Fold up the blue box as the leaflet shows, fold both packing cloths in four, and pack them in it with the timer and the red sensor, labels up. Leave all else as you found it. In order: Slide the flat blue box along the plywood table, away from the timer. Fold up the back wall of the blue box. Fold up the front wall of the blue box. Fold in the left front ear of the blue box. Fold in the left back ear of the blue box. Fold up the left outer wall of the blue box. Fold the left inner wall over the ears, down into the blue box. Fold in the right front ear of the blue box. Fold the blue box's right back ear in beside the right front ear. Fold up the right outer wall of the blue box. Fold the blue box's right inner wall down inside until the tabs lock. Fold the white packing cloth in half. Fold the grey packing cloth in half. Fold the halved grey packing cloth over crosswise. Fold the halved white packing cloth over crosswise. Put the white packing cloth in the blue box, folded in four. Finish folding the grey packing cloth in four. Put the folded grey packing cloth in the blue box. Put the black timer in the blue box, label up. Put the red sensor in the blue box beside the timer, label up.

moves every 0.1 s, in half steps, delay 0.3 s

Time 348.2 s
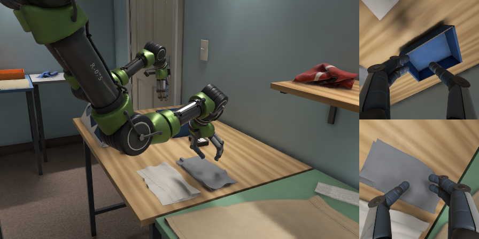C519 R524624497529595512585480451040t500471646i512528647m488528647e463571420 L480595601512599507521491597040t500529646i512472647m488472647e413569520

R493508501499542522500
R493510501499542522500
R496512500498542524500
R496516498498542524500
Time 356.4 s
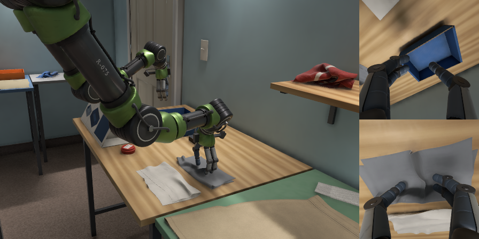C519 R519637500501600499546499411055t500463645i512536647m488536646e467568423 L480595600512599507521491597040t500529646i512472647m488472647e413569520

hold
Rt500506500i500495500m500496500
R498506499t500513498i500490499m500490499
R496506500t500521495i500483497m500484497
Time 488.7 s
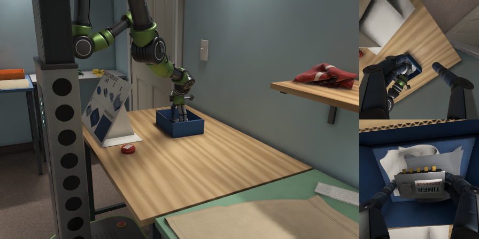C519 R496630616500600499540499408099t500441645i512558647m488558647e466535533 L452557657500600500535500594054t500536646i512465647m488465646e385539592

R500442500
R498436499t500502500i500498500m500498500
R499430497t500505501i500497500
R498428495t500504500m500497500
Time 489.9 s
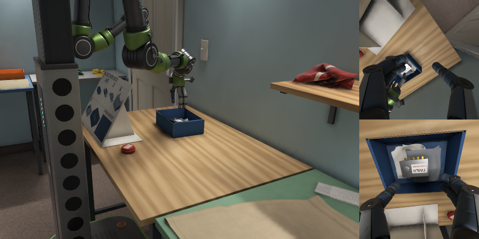C519 R495606611500600500542500409086t500449646i512552647m488552647e460539521 L452557656500600500535500594054t500536646i512465647m488465646e385539592

R501498462t500502500i500498500m500498500
R501496423t500506500i500495500m500495500
R499496394500502500500t500502500i500498500m500498500
R494496390t500508500i500493500m500494500
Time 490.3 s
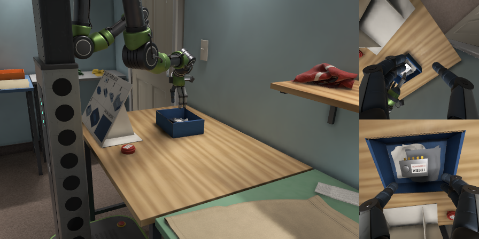C519 R496606611500600500542500409089t500447646i512552647m488552647e460539520 L452557657500600500535500594054t500536646i512465647m488465646e385539592

R488498393500504500500t500499500i500499500m500499500
R482498396t500500499
R474500401t500498500
R465502406
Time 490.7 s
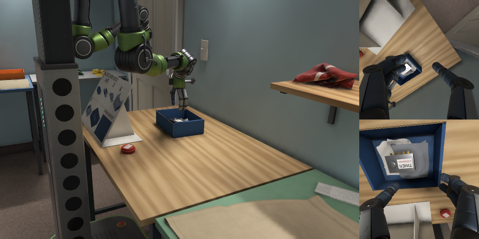C519 R496605595500600500541500409078t500453646i512547647m488548647e452540507 L452557657500600500535500594054t500536646i512465647m488465646e385539592

R458504406
R450508404t500501500
R443510405t500504500i500497500m500497500
R437512406t500501500i500498500m500498500
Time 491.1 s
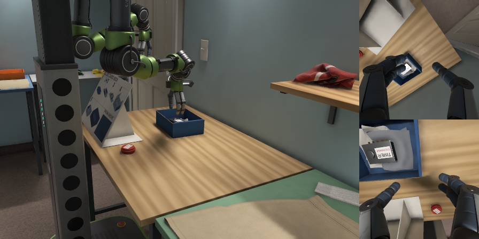C519 R491606578500600500540500408080t500451646i512548647m488548647e442539494 L452557657500600500535500594054t500536646i512465647m488465646e385539592

R431514414t500504500i500496500m500496500
R426516423t500501500i500499500m500499500
R418518432t500499500
R415520439i500501500m500501500
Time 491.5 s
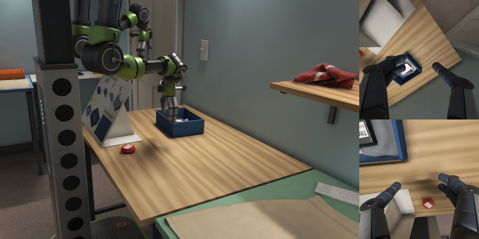C519 R482607562500600500540500409076t500453646i512546647m488546647e430535482 L452557656500600500535500594054t500536646i512465647m488465646e385539592

R412522445t500499500
R408524447
R409528450
R413534455
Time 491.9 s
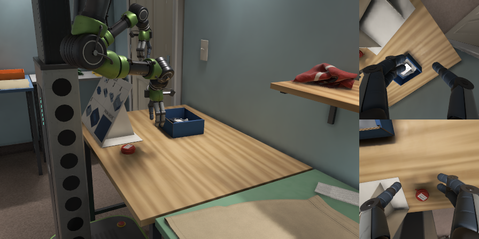C519 R468610551500600500540500408075t500453646i512545647m488546647e423529469 L452557657500600500535500594054t500536646i512465647m488465646e385539592

R423548462
R431558471
R450548484
hold
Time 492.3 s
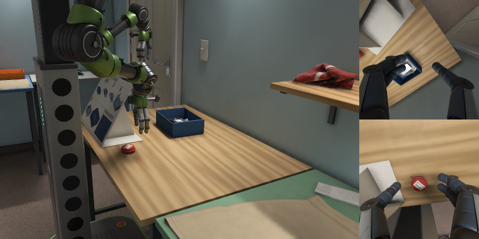C519 R453616542500600499540499408076t500453646i512546647m488546647e432523453 L452557656500600500535500594054t500536646i512465647m488465646e385539592

hold
hold
R496500500
hold
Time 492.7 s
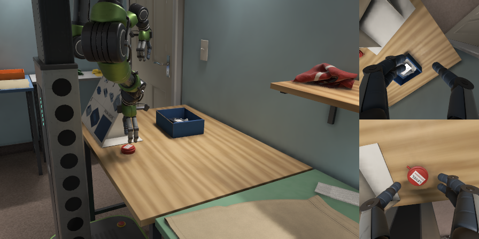C519 R446623540500600500540500409076t500453646i512546647m488546647e447523450 L452557656500600500535500594054t500536646i512465647m488465646e385539592

hold
hold
hold
hold
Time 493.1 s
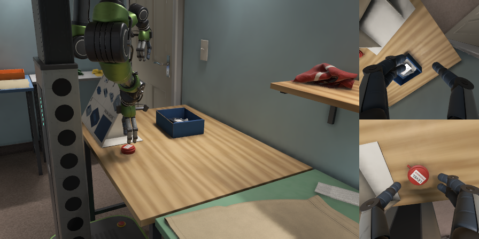C519 R445623540500600500540500408076t500453646i512546647m488546647e447523450 L452557656500600500535500594054t500536646i512465647m488465646e385539592

R499500502
hold
hold
hold
R498516499
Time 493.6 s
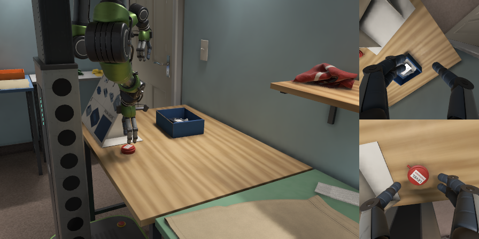C519 R445623540500600500540500409076t500453646i512546647m488546647e447523450 L452557656500600500535500594054t500536646i512465647m488465646e385539592

R496534498
R496548500
R496550500i500499500
R497550501t500504500i500497500m500497500
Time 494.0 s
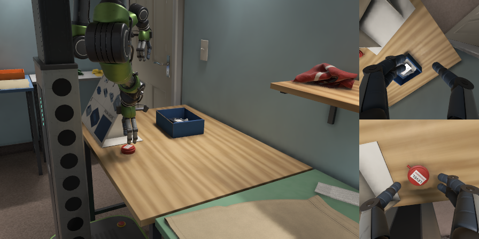C519 R445625540500600500540500409076t500453646i512546647m488546647e448523451 L452557656500600500535500594054t500536646i512465647m488465646e385539592

R498548499t500500499i500499500m500500499
R498534499t500500499m500499500
R498518499t500499500
hold
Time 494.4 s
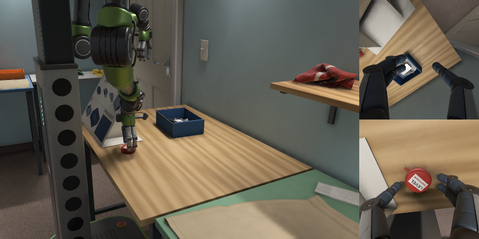C519 R444634540500600500540500409072t500455645i512544647m488545647e449526455 L452557656500600500535500594054t500536646i512465647m488465646e385539592

Rt500502500i500499500
R500500500t500506500i500497500m500497500
Rt500503500
Rt500505500i500496500m500495500
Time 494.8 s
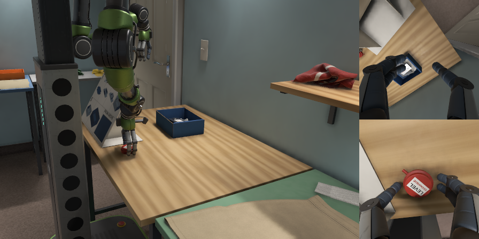C519 R444636540500600500540500409073t500454645i512544647m488545647e450527456 L452557656500600500535500594054t500536646i512465647m488465646e385539592

Rt500513499i500490499m500490499
Rt500503500i500498500m500498500
Rt500509499i500492499m500492499
Rt500501500i500499500m500499500
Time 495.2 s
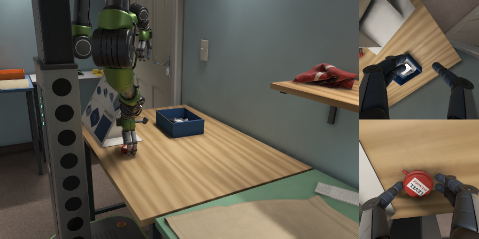C519 R444636540500600500540500409060t500462645i512539646m488539646e449527456 L452557656500600500535500594054t500536646i512465647m488465646e385539592

Rt500506500i500495500m500495500
Rt500512498i500491499m500491499
Rt500520495i500485497m500485497
Rt500525492i500480496m500480496
Rt500524493
Rt500524493i500479496m500479496
hold
Ri500480496m500480496
hold
hold
Rt500523494
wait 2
R501468498
R504438497500498500500
R518416501500490500500
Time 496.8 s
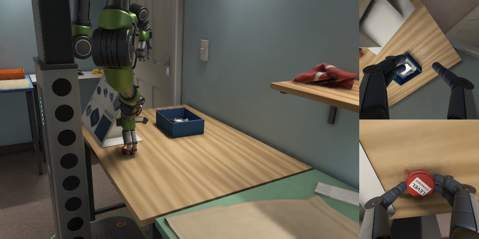C519 R444636540500600500540500409053t500467645i512536646m488536646e449527456 L452557656500600500535500594054t500536646i512465647m488465646e385539592

R534416505500480500500
R552426517500472500500
R562436527501466498500
R572452539502462496500
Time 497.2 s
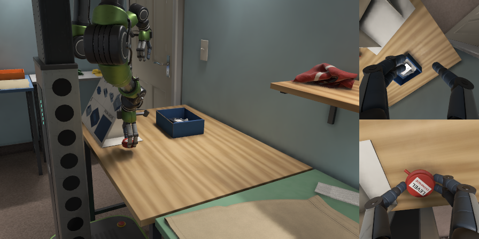C519 R447625539500600500545500411053t500467644i512536646m488536646e440524452 L452557656500600500535500594054t500536646i512465647m488465646e385539592

R575464546501460494500
R578472554500456491500
R576478558500456491500
R575484562500456491500
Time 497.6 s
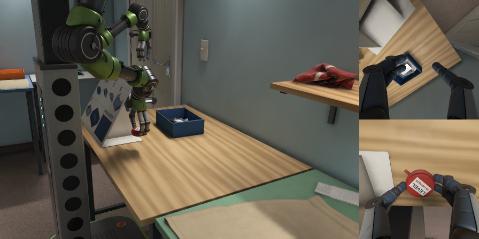C519 R458616545502600501562500422053t500467644i512536646m488536646e424527465 L452557656500600500535500594054t500536646i512465647m488465646e385539592

R574488564502456492500
R571490566500456491500
R567494569500456491500
R565496572498458492500
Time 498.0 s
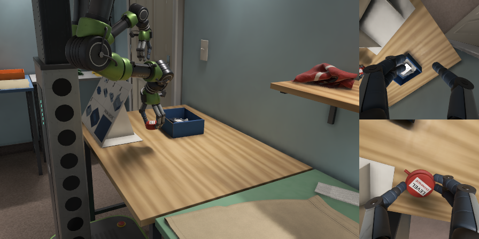C519 R471613555507600503580496441053t500467644i512536646m488536646e430534479 L452557656500600500535500594054t500536646i512465647m488465646e385539592

R564496574498458492500
R562496575498458492500
R559496576498458492500
R556498576498458492500
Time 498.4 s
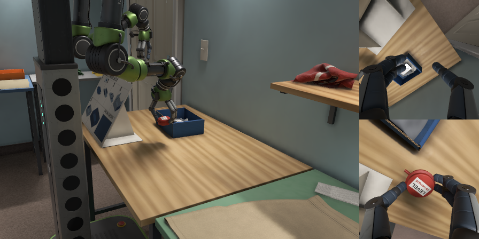C519 R483612568511599505593492463053t500467644i512536646m488536646e441539492 L452557657500600500535500594054t500536646i512465647m488465646e385539592

R556498576497456494500
R555500578497456494500
R556502581496456495500
R551506574495456497500
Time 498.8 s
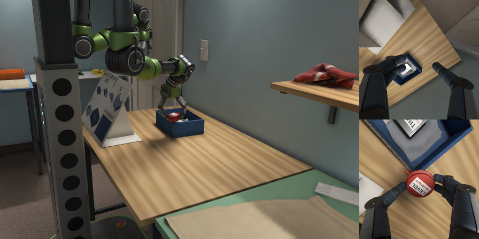C519 R493612581514599506598487488053t500467644i512536646m488536646e452540507 L452557657500600500535500594054t500536646i512465647m488465646e385539592

R543512563494456499500
R530522541491456504500
R518536521490460510500
R511556506488466518500
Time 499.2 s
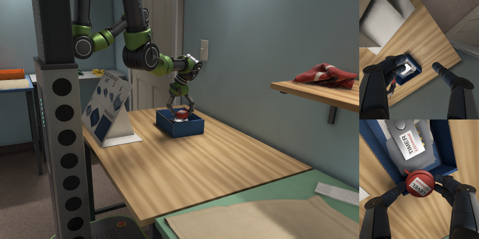C519 R502613594514599507598485514053t500467644i512536646m488536646e463538523 L452557657500600500535500594054t500536646i512465647m488465646e385539592

R507570499487472520500
R505566496491482516500t500522494i500481496m500481496
R502550492
R500538491498498504500
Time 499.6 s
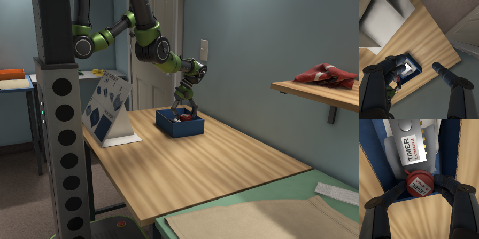C519 R505624597503600501593497537053t500467644i512536646m488536646e473532537 L452557657500600500535500594054t500536646i512465647m488465646e385539592

R499530493
R499524493
R498518495
R498512495
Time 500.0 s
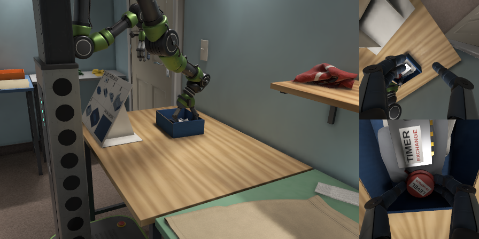C519 R505630596500600500592500539053t500467644i512536646m488537646e479527544 L452557657500600500535500594054t500536646i512465647m488465646e385539592

hold
hold
hold
hold
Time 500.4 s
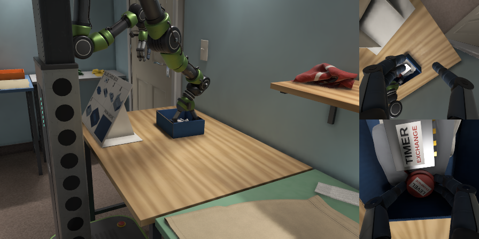C519 R505633596500600500592500539053t500467644i512536646m488536646e481526546 L452557657500600500535500594054t500536646i512465647m488465646e385539592

R498502495
R498506495
R498508495
R500506496t500520496i500482497m500483497
Rt500517497i500485498m500485498
Rt500512498i500489499m500490499
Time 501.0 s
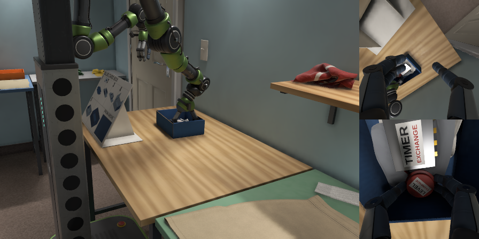C519 R505633595500600500592500539053t500467644i512536646m488537646e481525547 L452557657500600500535500594054t500536646i512465647m488465646e385539592

R499502497t500504499i500496500m500497500
Rt500500499i500501500m500501500
Rt500498500i500502500m500502500
Rt500501500i500501500m500501500
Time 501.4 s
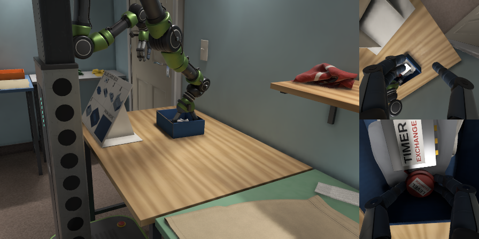C519 R505634595500600500592500539054t500466645i512536646m488537646e482525547 L452557657500600500535500594054t500536646i512465647m488465646e385539592

Rt500499500i500501500m500502500
Rt500498500i500502500m500503500
Ri500502500
Rt500498500m500500499
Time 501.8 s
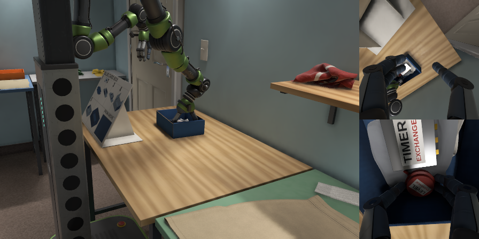C519 R505635595500600500592500539057t500464645i512539647m488538647e482524547 L452557657500600500535500594054t500536646i512465647m488465646e385539592

Rt500497500i500499500m500499500
Rt500495501i500502500m500501500
R499496497
Rm500502500
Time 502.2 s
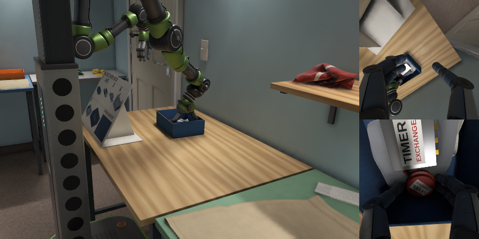C519 R505635595500600500592500539061t500462645i512540646m488540646e482524547 L452557657500600500535500594054t500536646i512465647m488465646e385539592

R499492497
R498486499
R498476499
R496466498
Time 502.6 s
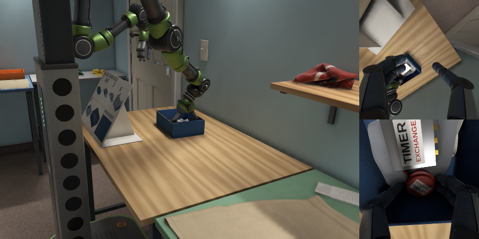C519 R505634595500600500592500539067t500458646i512542646m488541646e481525547 L452557657500600500535500594054t500536646i512465647m488465646e385539592

R497456501
R496446503501500498500
R495436504504508493500
R494428503507518488500t500498500i500501500m500501500
